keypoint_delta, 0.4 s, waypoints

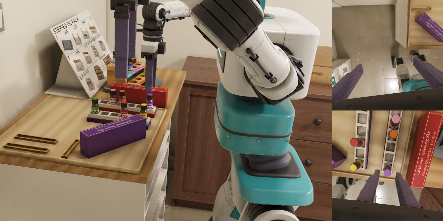R -25 511 1346, 0 100 0, 18 0 98, 40. L -69 263 830, 0 100 0, 4 0 100, 128. Base. Camera 631, 2 41 91, 100 -6 0

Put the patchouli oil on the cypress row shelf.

R501540501499500498499501498 B500500500
